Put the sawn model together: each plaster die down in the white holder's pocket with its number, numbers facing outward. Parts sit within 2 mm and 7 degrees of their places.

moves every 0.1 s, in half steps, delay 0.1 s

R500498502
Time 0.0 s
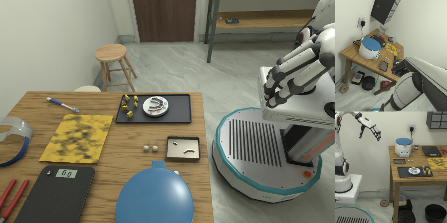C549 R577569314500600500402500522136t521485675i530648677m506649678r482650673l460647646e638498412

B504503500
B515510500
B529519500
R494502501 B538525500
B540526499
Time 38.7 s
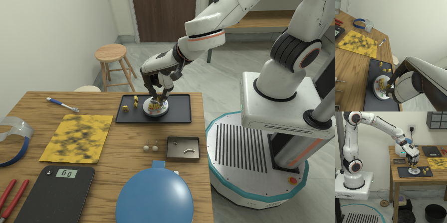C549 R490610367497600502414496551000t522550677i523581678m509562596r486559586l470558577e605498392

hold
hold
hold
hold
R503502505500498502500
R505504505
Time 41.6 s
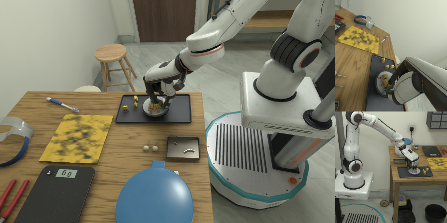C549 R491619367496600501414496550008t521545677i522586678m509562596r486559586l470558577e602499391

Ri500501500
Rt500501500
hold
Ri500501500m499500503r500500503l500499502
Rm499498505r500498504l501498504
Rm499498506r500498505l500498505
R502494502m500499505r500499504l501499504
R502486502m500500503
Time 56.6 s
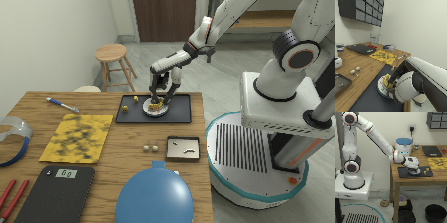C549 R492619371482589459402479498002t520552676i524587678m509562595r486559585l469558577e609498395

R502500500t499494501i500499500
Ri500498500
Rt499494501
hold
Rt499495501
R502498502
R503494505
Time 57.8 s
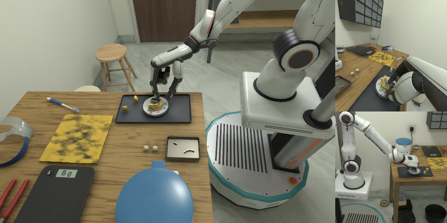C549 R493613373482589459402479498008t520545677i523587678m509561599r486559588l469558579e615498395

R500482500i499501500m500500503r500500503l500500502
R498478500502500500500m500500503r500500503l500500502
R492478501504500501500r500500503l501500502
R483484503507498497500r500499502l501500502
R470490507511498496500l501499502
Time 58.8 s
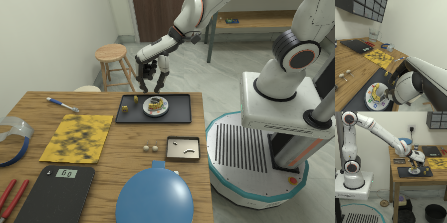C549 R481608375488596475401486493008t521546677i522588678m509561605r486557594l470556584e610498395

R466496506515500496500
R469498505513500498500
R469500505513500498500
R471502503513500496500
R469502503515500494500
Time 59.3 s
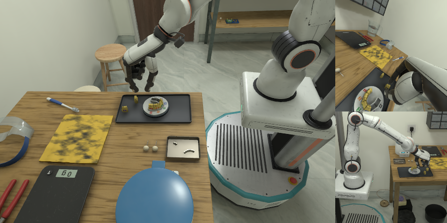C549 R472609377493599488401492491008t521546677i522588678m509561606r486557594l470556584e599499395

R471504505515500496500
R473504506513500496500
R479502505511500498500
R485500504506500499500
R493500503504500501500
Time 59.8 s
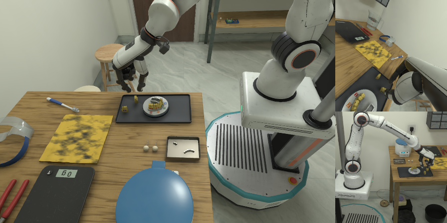C549 R465610379497600499400497491008t521546677i522588678m509561606r486557594l470556584e591501394

hold
hold
R502498500
hold
R502502500
R502508500500502500500
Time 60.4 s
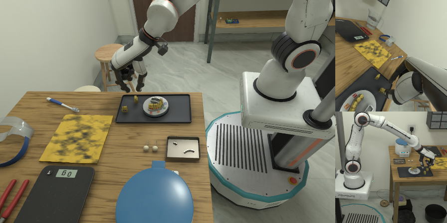C549 R464610379497600500400497491008t521546677i522588678m509561606r486557594l470556584e591501394

R502518500498504500500
R504524501498504500500
R504530503500504500500
R502530500
R502526500500500500500
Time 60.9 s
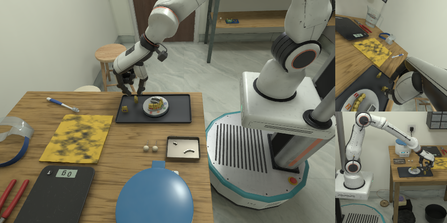C549 R464617379497600499400497494008t521546677i522588678m509561606r486557594l470556584e588502393

R502524500
R502518502
R502512502
R502508502
R502506500
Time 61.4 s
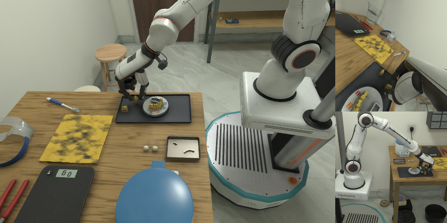C549 R464622379497600499400497494008t521546677i522588678m509561606r486557594l470556584e585502393

hold
hold
hold
Rt500506500i500495500
hold
Rt500506500i500494500
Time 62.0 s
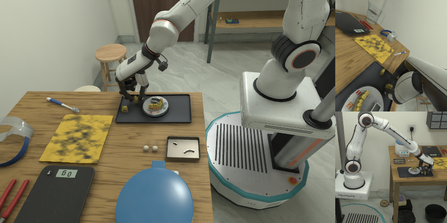C549 R464623379497600499400497494002t521550677i522584678m509561606r486557594l470556584e585502393

Rt500503499i500497499
Rt501504498i501495498m500500496r500500496l500500498
Rm500499495l500500496
Rt501506499i501495499m500500495r500500496
Rm500500495r500500496l501501496
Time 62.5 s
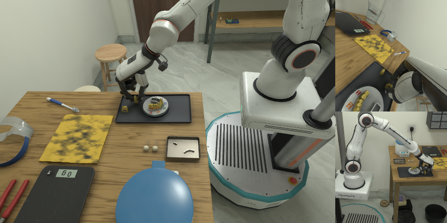C549 R464623379497600499400497494000t521550676i523582678m509561601r486557590l470556581e585502393

Rr500501496
Rm500501496l500501497
hold
R502496502r499501498
R502490502
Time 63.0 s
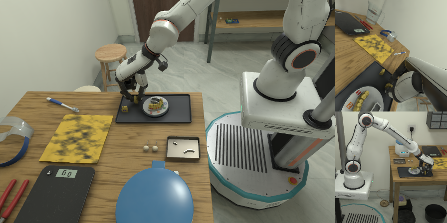C549 R464623379497600499400497494000t521551677i523582678m509563596r486558586l469557577e585502393

R502482500
R502472500
R502466500
R502462500
R502464500500498500500
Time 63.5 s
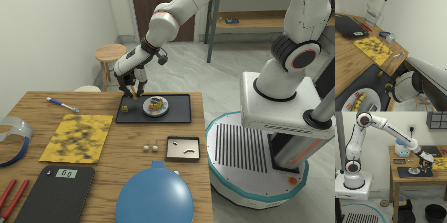C549 R465616379497600499400497494000t521551677i523582678m509563596r486558585l469557577e588501393

R504466501500496500500
R506472501500492500500
R508480501500486498500
R510486500500482498500
R510492500500480500500
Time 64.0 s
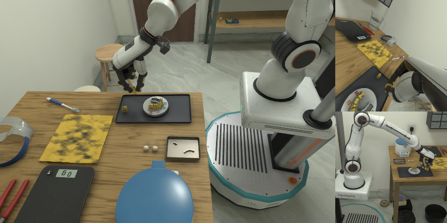C549 R466610379498600500401498485000t521551677i523582678m509563596r486558585l469557577e591501394

R512496500498480500500
R514498500498478500500
R514498498498476500500
R514498500500476500500
R516498501500472498500
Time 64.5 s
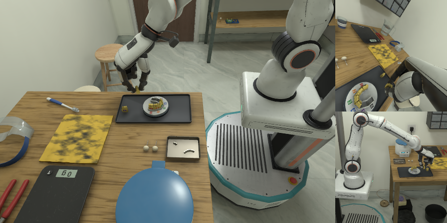C549 R469609378498600499406498465000t521551677i523582678m509563596r486558585l469557577e592500395

R518498499498468498500
R518498499498466500500
R519498497498462500500
R523498498500458498500
R525500498500454498500
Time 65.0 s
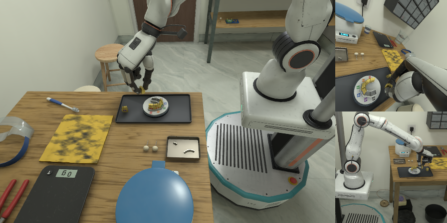C549 R474609377498600499423498437000t521551677i523582678m509563596r486558585l469557577e590501397

R527502498498450498500
R529502499498446498500
R529504497500446498500
R529504497501450496500
R523504498501460496500
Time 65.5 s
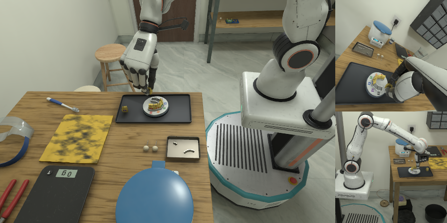C549 R482610376498600499465499406000t521551677i523582678m509563596r486558585l469557577e582503399

R514502500501474496500
R510502502501486496500
R506502503498494498500
hold
hold
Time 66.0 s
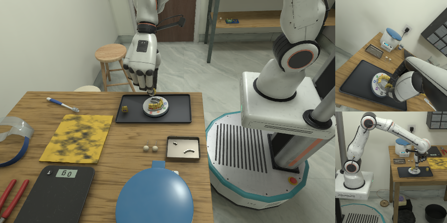C549 R483610376499600499478499402000t521551677i523582678m509563596r486558585l469557577e580504399

hold
R502502498500500498500
R503508496
R503514496
R502518498500500498500
R502518500
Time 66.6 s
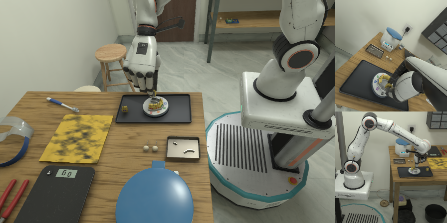C549 R484613375501600499478499402000t521551677i523582678m509563596r486558585l469557577e577505399

R502518502
R502514502
R502512500
R502510500500500502500
R502508500
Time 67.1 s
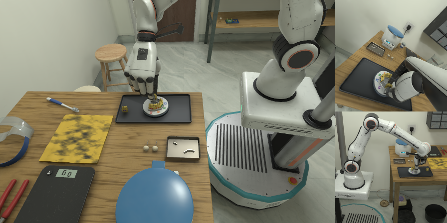C549 R484617375502600499478499402000t521551677i523582678m509563596r486558585l469557577e575506399

R502504500
R502502500
hold
hold
Rt500503499i500497499
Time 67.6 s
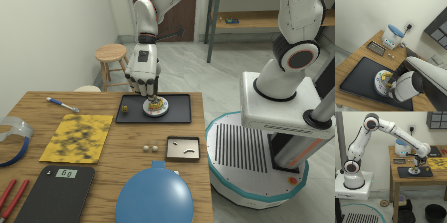C549 R483619375501600499478499402000t521551677i523582678m509563596r486558585l469557577e575506400

Rt501500500i500499500
Rt500499500i500501500
Rt500498500i500502500
Rt500498500i500503500
Rt500497500i499503500
Rt500496500i499504500m500500503r500500503l500500502
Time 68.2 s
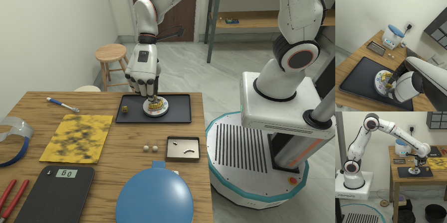C549 R484619375501600499478499402004t521548677i523585678m509563596r486558585l469557577e575506400

Rt500498500m500498505r500499506l501498504
Rm500499507r500499506l501498504
Rm500499505r500499504l501498504
Ri500499500m500500503r500500503l500500503
Ri500499500m500501502
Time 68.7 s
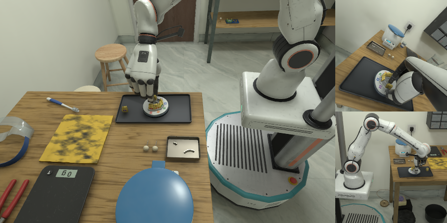C549 R484619375501600499478499402008t521546677i522588678m509561603r486557591l470555582e575506400

Rr500500502l501501502
hold
hold
R502492500
R502486502
R502478502
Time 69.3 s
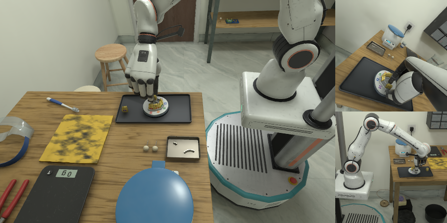C549 R484618375501600499478499402008t521546677i522587679m509562605r486557594l470556585e575506399

R502474500
R500470500
R496470497500498500500
R479474494500496500500
R455478488500494500500
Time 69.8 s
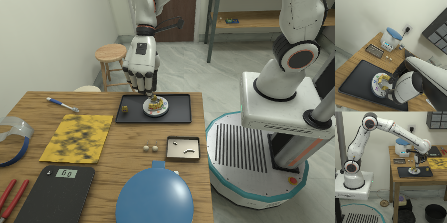C549 R482611375501600499479499402008t521546677i522587678m509562605r486557594l470556585e578505399

R432488482500492500500
R415494475498490502500
R413502475498490502500
R419506476498492502500
R442506482497494504500
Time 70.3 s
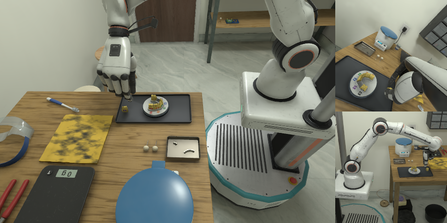C549 R460609368502600498488499401008t521546677i522587678m509562605r486557594l470556585e557517398

R465502490
R486498498499498504500
hold
R502498502
hold
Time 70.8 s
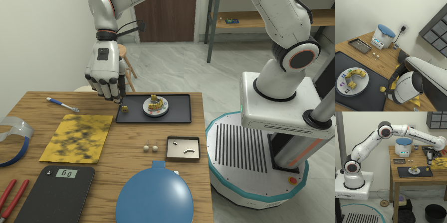C549 R455610367500600498490498400008t521546677i522587678m509562605r486557594l470556585e553521398

R502500500
R502504498
R501510496
R501520496
R501528496498500502500
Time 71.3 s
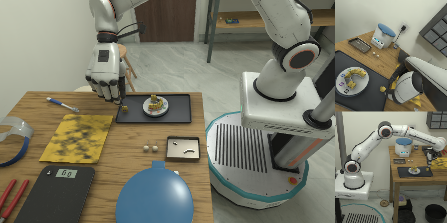C549 R455613366500600498490498401008t521546677i522587678m509562605r486557594l470556585e552522398

R502530498
R504530501
R502526500
R502520500
R502514502
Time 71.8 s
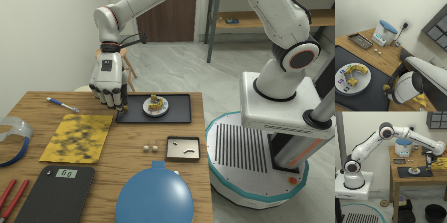C549 R455621366500600497490497401008t521546677i522587678m509562605r486557594l470556585e550523398

R502510502
R502506500
R502504500
hold
hold
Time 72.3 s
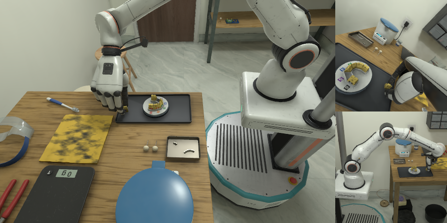C549 R455623366500600497490497401008t521546677i522587678m509562605r486557594l470556585e550524398

Rt500505500i500496500
Rt500507500i500494500
Ri500493500
Rt501505499i501495499r500500499l500500499
Rt501505498i501495498m500500496r500500496l500500496
Rt501504498i501497498
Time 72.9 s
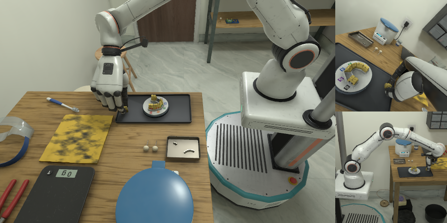C549 R455623366499600497490497401000t521551677i522582679m509562605r486557593l470556584e550524398

Rt500504498m500500495r500500496l501501496
Rt500505499i500496499m500500496r500501497
Rm500500496r500501497l500501497
Rm500500497r500501497
R502492500r500501497
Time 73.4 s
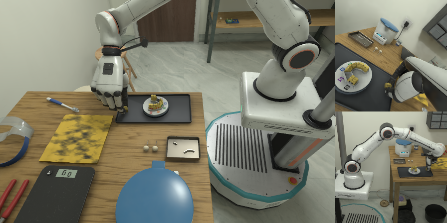C549 R455623366499600497490497401000t521551677i522583678m509563598r486557587l470557578e550524398

R502486500
R502476500
R502468500
R502464502
R504462503
